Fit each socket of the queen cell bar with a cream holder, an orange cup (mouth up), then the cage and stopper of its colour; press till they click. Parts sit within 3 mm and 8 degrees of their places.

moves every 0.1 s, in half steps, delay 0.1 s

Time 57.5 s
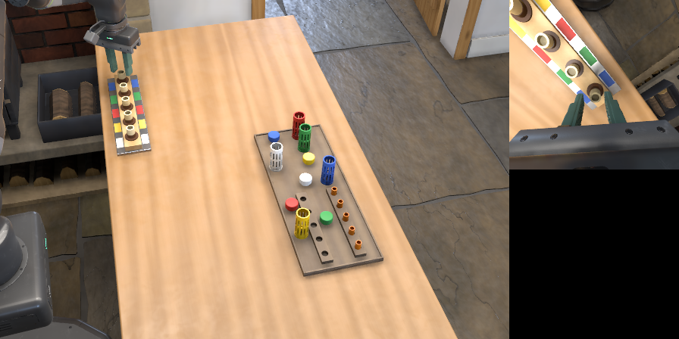C545 R414742585500600500406500535033e381634514

R571464434
R579476428500502500500
R582484425
R584490425
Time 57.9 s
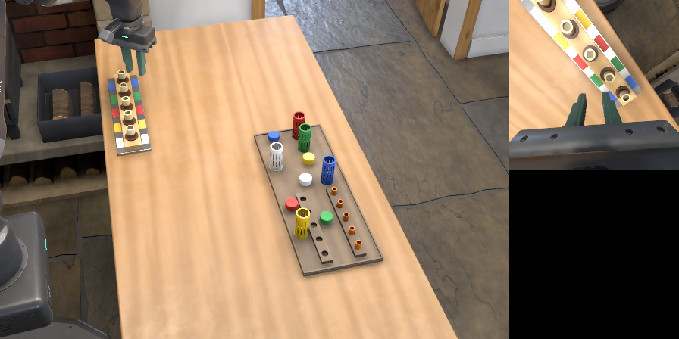C545 R428735572500600500407500536025e387628504

R584492425498502499500
R583494423
R583496423501502498500
R583498423501502498500
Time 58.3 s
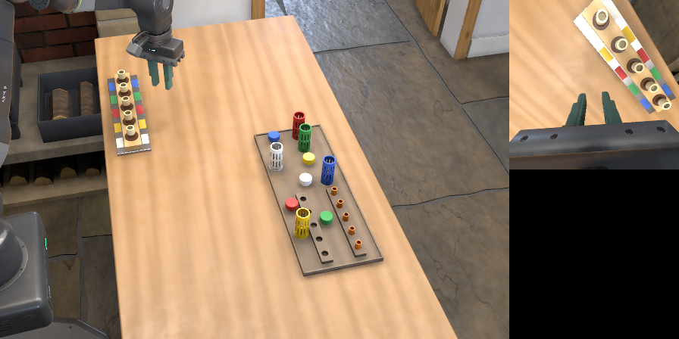C545 R446733556499600500407500537025e395625497

R583500423
R582500425500502500500
R582502425
R583502423498502499500
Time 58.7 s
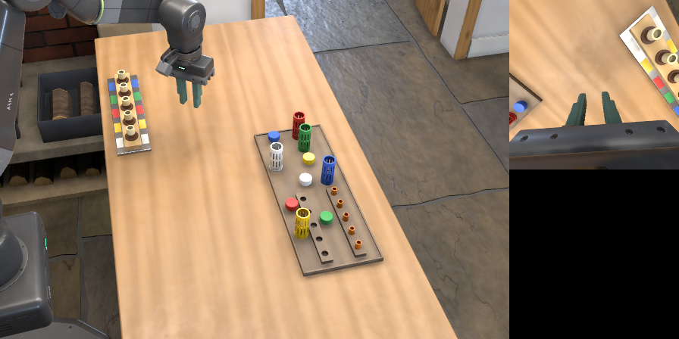C545 R465733539500600500408499539025e403625490

R583502423499502497500
R582502425501502498500
R582504425500502500500
R582504425500502500500
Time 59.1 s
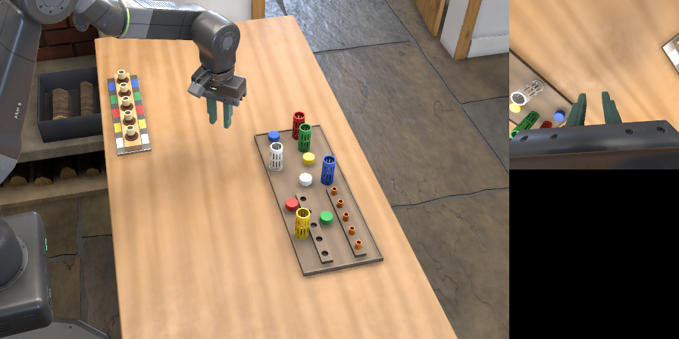C545 R483734522500600500408500540025e413627485

R582504425
R582504425499502497500
R582506425
R582506425500502500500
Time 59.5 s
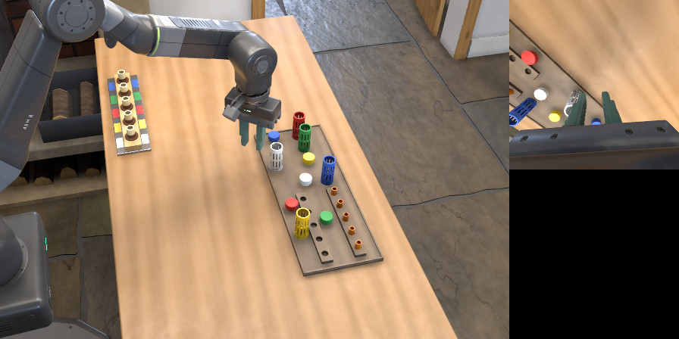C545 R501735506500600500409500541025e425631479

R582506425500504500500
R582506425
R582508425
R582510425501502498500
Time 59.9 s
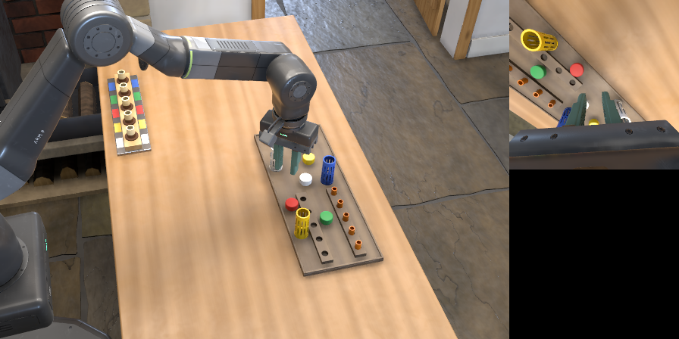C545 R519737489499600500410499543025e437639473

R581510427
R579510426
R576514429498502499500
R570518436
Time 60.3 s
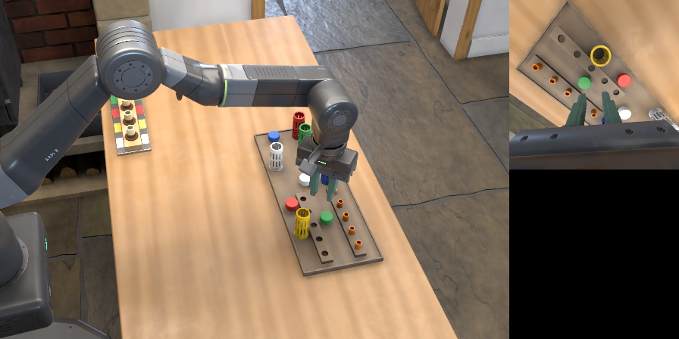C545 R538739472500600500410500543025e450651466

R555520452
R536520465501502498500
R516512482
R504504495
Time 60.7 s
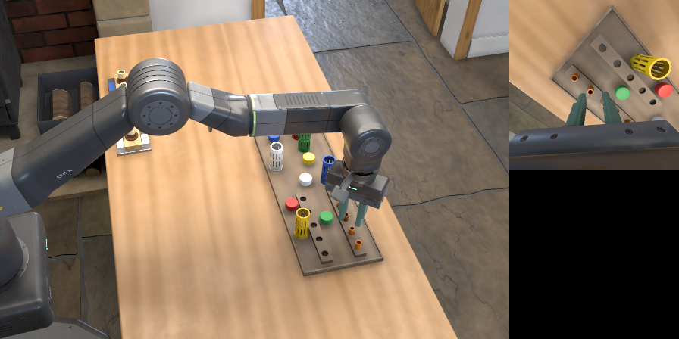C545 R550744461500600500411500545025e459665461

hold
hold
hold
hold
R497498501
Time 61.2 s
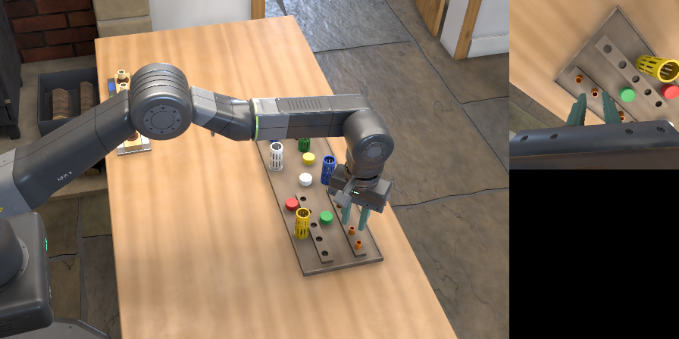C545 R551745460500600500411500545025e460666461

R497496503
hold
R496498501
hold
R498498499
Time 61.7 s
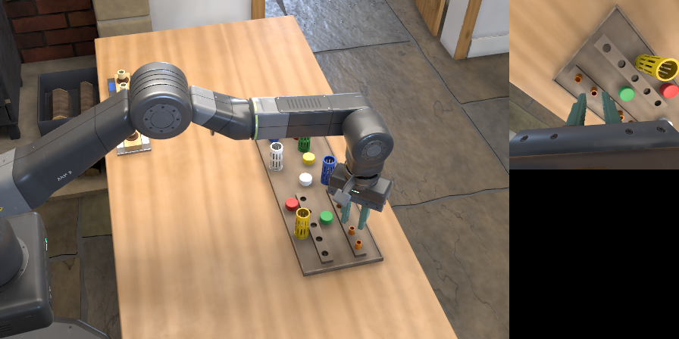C545 R551744461500600500411500545025e460666461

R498506499
R498522499
R498528499
R498522499
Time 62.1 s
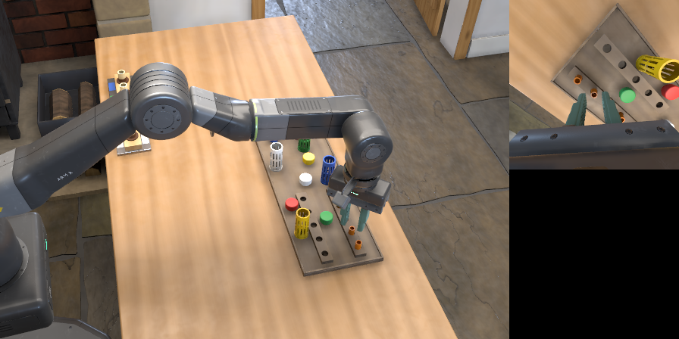C545 R551747461500600500411500545025e460666461

R497512501
hold
hold
R496498499500500500484
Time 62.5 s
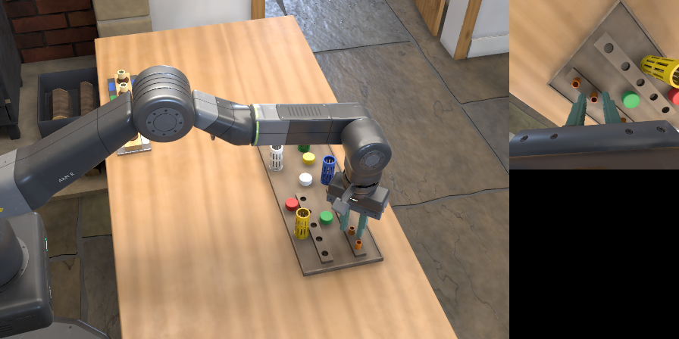C545 R551750461500600500411500545025e461668461

hold
hold
hold
hold
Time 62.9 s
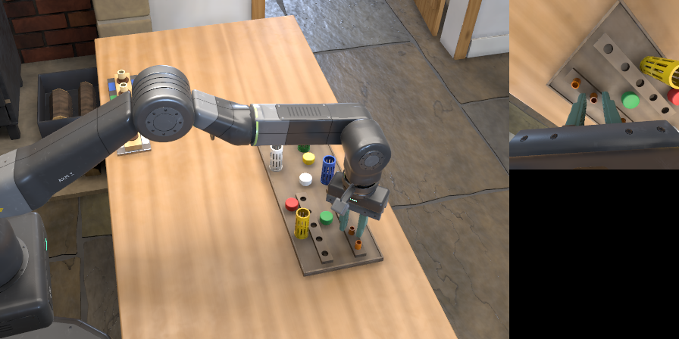C545 R550750461500600500411500545021e461667461

hold
hold
R498498499500500500497
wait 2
R497478501
R492460504
R469454518
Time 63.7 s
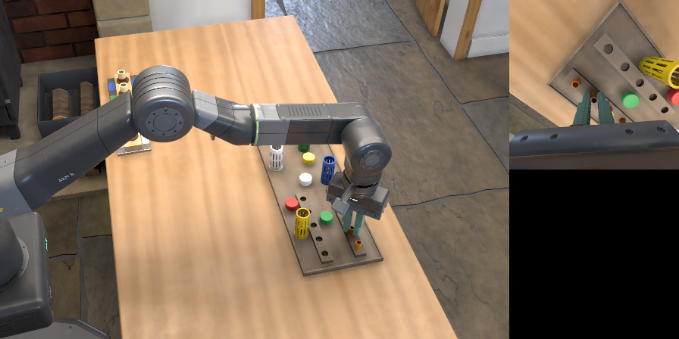C545 R551749461500600500411500545011e460667461

R440460532
R419468544
R409480551
R404486552
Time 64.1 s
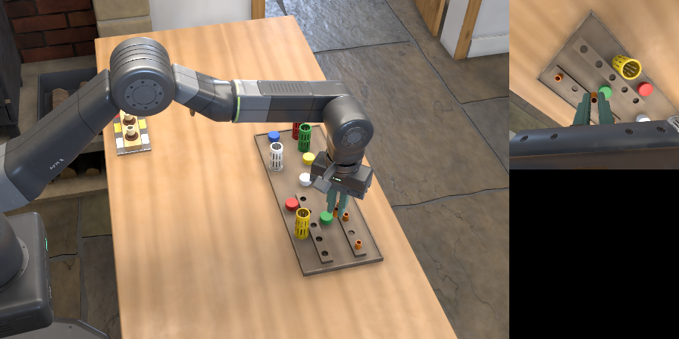C545 R540740467500600500411500545011e451652463

R404488552
R404490552
R404492552
R404492552
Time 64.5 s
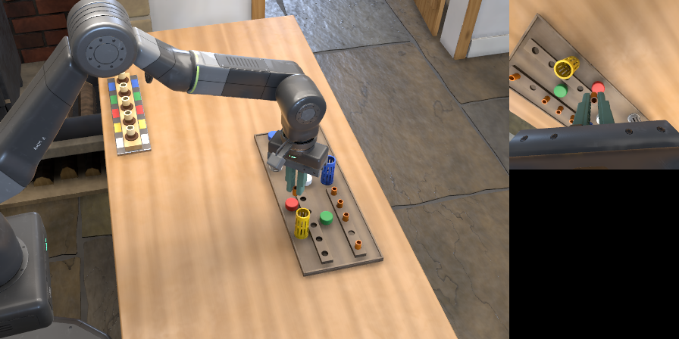C545 R519738479500600500411500545011e437637468

R404492552
R404494552
R405494550
R405494550
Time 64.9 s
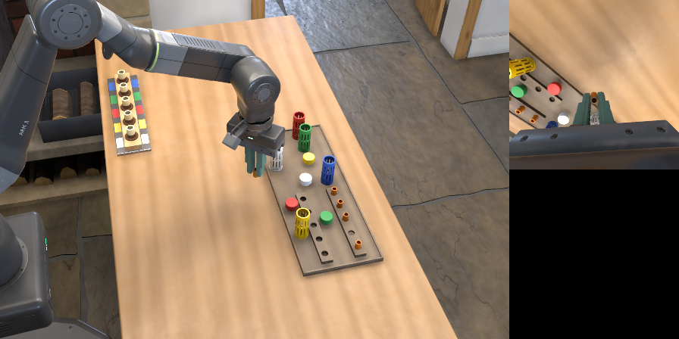C545 R498737491500600500411500545011e423627472

R404494552
R404496552
R405496550
R405496550
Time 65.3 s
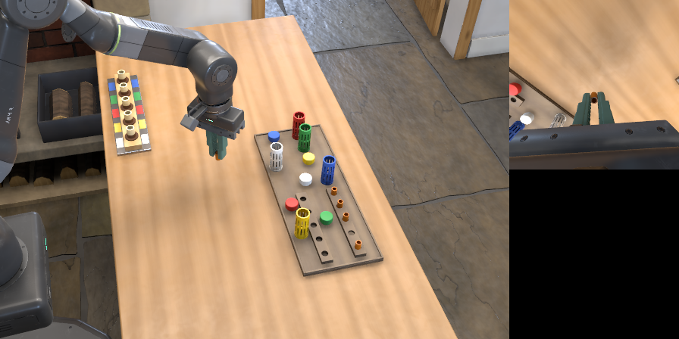C545 R478736503500600500411500545011e409621475

R405496550
R405498550
R405498550
R407498551
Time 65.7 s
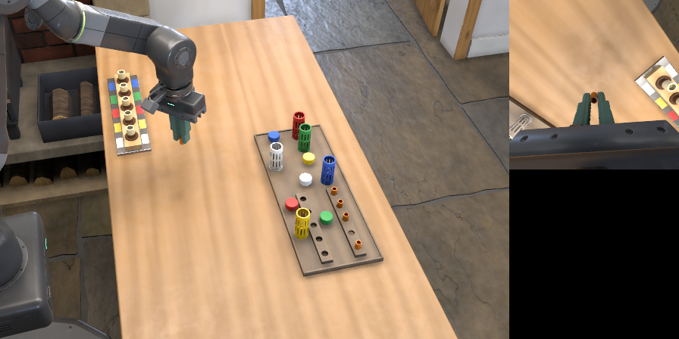C545 R457736514500600500411500545011e397617477

R407500551
R410500547
R420502542
R437506533
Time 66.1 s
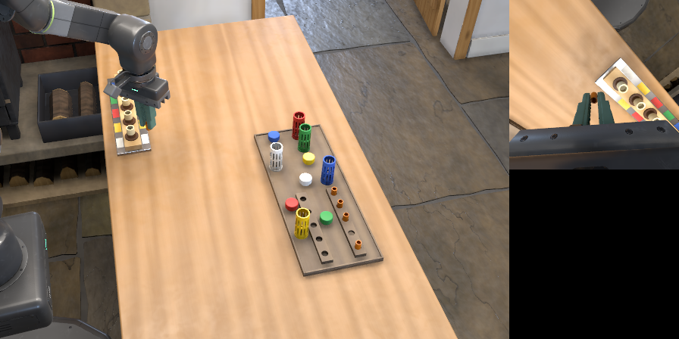C545 R437736526500600500411501545011e387614479

R455508524
R476506511
hold
hold
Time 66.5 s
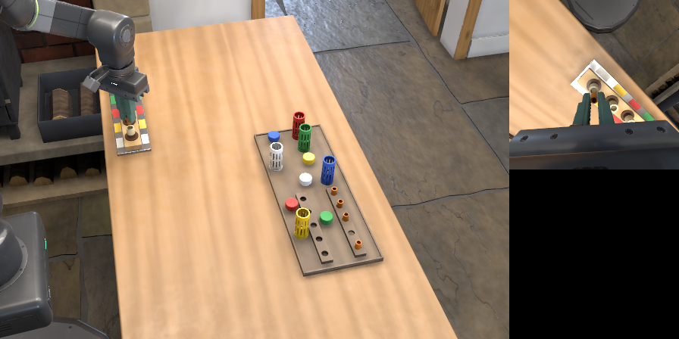C545 R426737532500600500411500545011e383614481

hold
hold
hold
R501500496
hold
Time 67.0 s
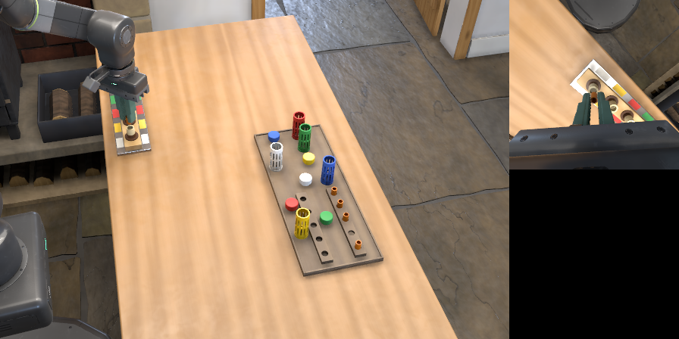C545 R427737532500600500411500545011e383614481

hold
hold
R499508496
R499518496
R501518498
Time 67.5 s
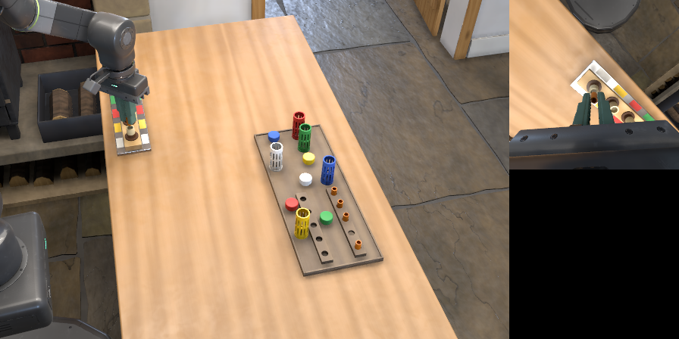C545 R427739531500600500411500545011e384615481

R500514500
R501512498
R501512498
R501512498
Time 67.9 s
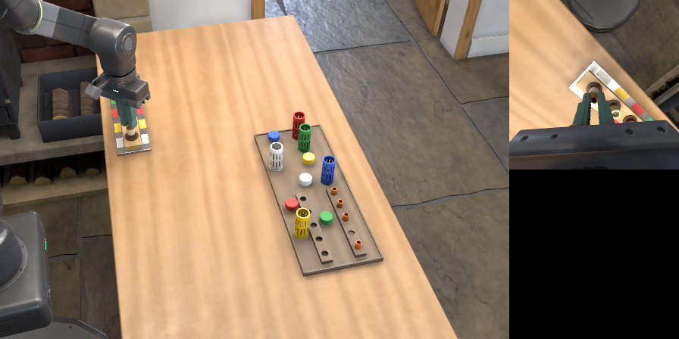C545 R427742531500600500411500545011e385616484

R501514498
hold
hold
R499504497500500500514
R499502497
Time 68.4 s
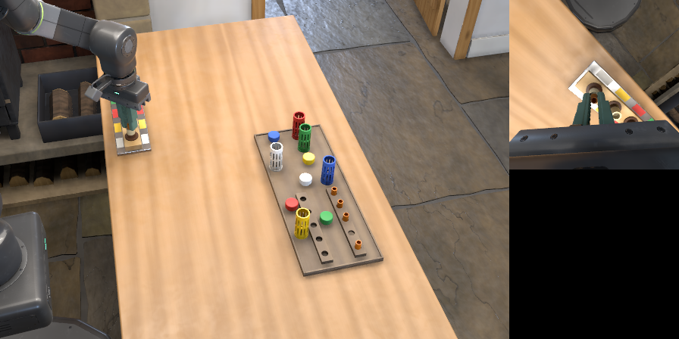C545 R427743531500600500411500545011e385616485

R501500498
hold
hold
hold
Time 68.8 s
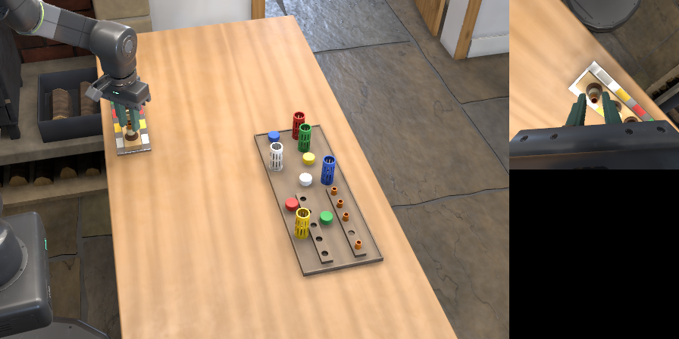C545 R427743531500600500411500545025e385616485

R499498497
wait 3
R501480496
R506460494
R529452480
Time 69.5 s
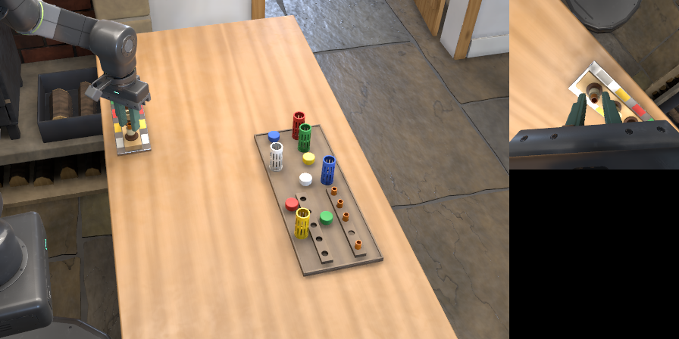C545 R427742531500600500411500545025e385616483

R555452465
R574462452
R584472446
R589482444
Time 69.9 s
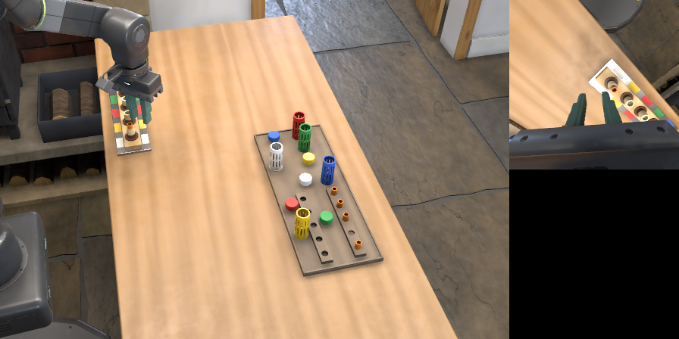C545 R437732525500600500411500545025e386613476

R591488444
R591492442
R591494442
R589496442
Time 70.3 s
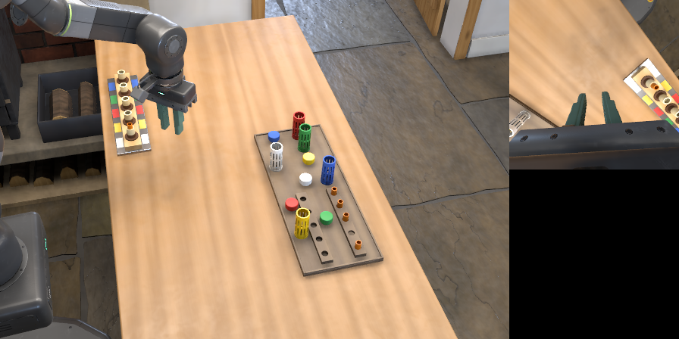C545 R457729512499600500411499545025e395614473

R589498442
R591498442
R591500442
R589500444
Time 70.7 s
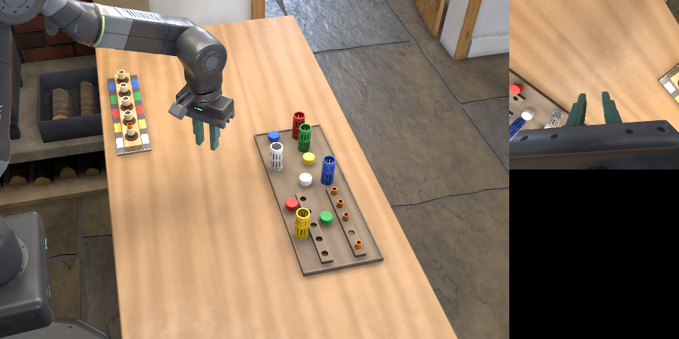C545 R477728499499600500411499545025e406618471

R589502444
R589502444
R589504442
R589504442
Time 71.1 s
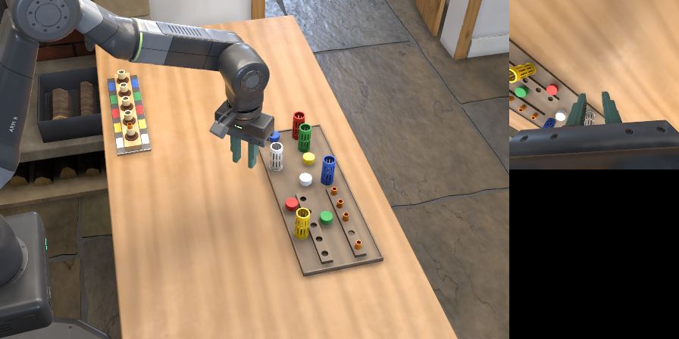C545 R497729487499600500411499545025e419624468

R589506444
R589506444
R589508444
R589512444
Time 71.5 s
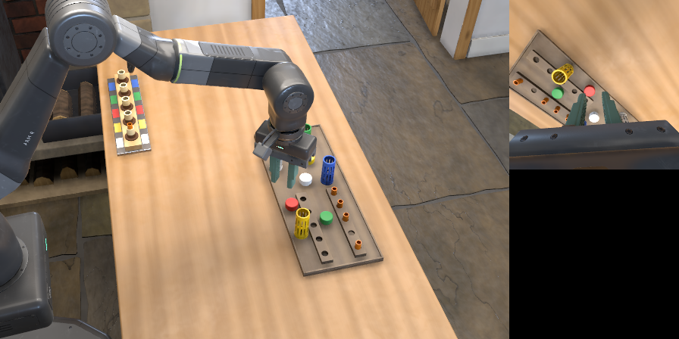C545 R517731474499600500411499545025e434634465

R588514446
R588518446
R586522447
R578530451
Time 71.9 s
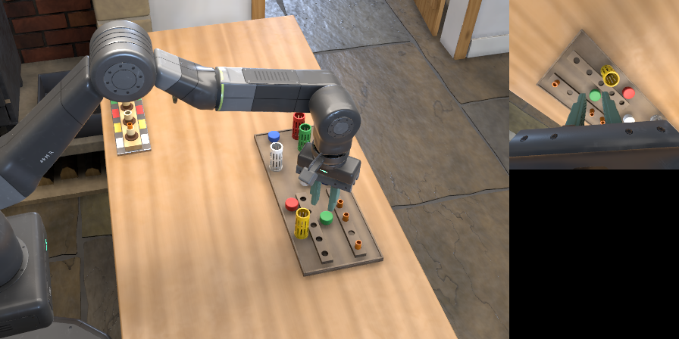C545 R537734461499600500411499545025e449648460

R566536457
R545538470
R524536482
R510520495
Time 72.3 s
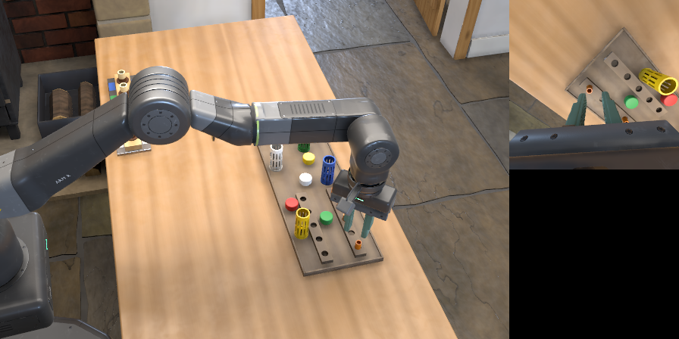C545 R552742452499600500411499545025e461666456

hold
R497498501
hold
R497500501
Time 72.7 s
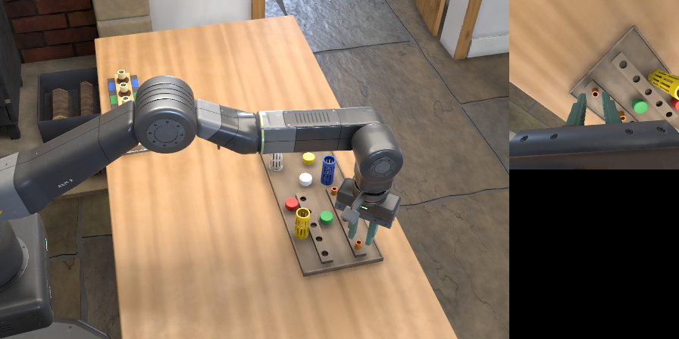C545 R553745451500600500411500545025e462669456

R497512501
R497526501
R497526501
R496516501
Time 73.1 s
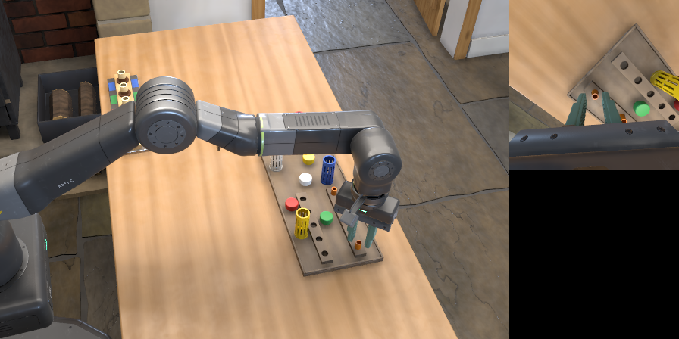C545 R553748451500600500411500545025e463670456

R496506501
hold
hold
R498498499500500500484
hold
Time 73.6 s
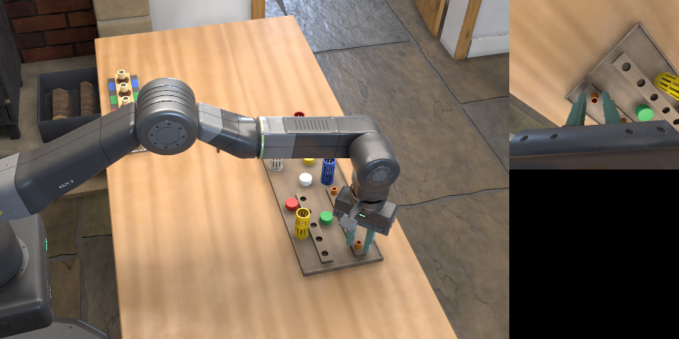C545 R553750451500600500411500545025e463670456

hold
hold
hold
R497498501500500500497
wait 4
R496498501
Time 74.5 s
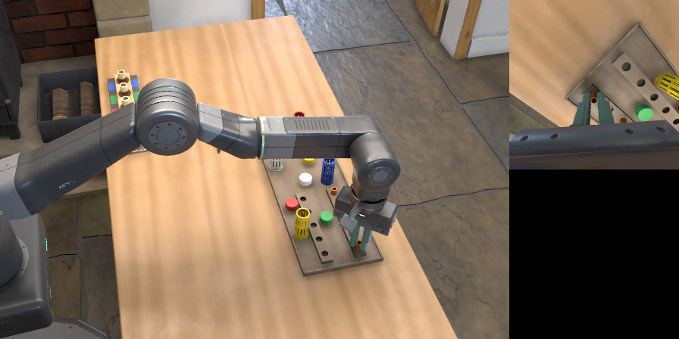C545 R553750451500600500411500545011e463670456

R495498503
hold
hold
R497476501
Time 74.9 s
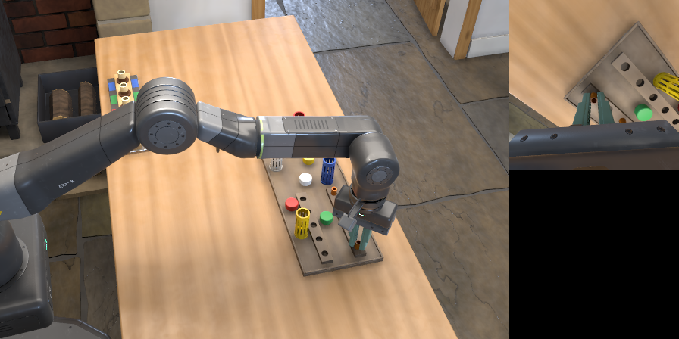C545 R553750451500600500411500545011e463670456

R494454505
R474440517
R448442534
R426452550
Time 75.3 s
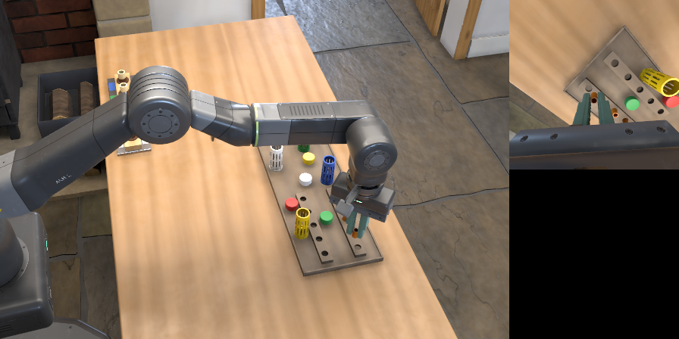C545 R549741454500600500411500545011e460664457

R415466559
R409478564
R407484563
R405488563
